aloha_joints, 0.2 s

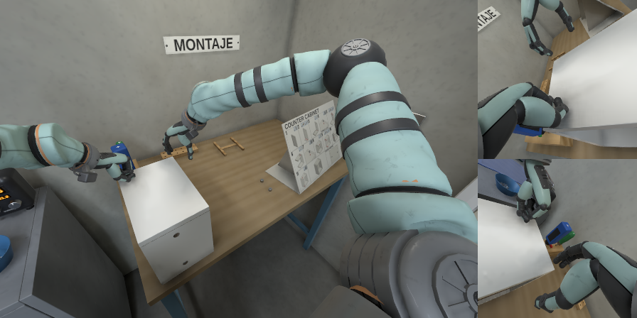R joints 116 65 -114 97 116 -37 25, 553 -174 253, 2 1 -100, 83 55 2, 58, tips 13 5 104, 20 74 105, 5 77 105. L joints 121 29 -128 74 -23 27 141, 566 -18 210, 0 -1 -100, -56 83 -1, 0, tips 29 -54 84, 18 -35 53, 4 -34 54. Torso joints 319. Base. Head -35 35. Camera 91 -51 583, 64 -47 -61, -58 -82 3
[2.110, 0.504, -2.239, 1.295, -0.407, 0.477, 2.456, 0.00, 0.029, -0.054, 0.084, 0.018, -0.035, 0.053, 0.004, -0.034, 0.054, 2.020, 1.140, -1.997, 1.693, 2.023, -0.647, 0.444, 0.72, 0.013, 0.005, 0.104, 0.020, 0.074, 0.105, 0.005, 0.077, 0.105, 0.319, 0.000, 0.000, 0.000, -0.614, 0.612]

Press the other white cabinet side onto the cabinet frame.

[2.115, 0.504, -2.253, 1.322, -0.406, 0.453, 2.468, 0.00, 0.030, -0.035, 0.098, 0.018, -0.035, 0.054, 0.005, -0.034, 0.053, 2.052, 1.244, -2.097, 1.759, 1.917, -0.607, 0.549, 0.45, 0.013, 0.019, 0.104, 0.020, 0.062, 0.105, 0.005, 0.065, 0.105, 0.317, 0.000, 0.000, 0.000, -0.612, 0.613]
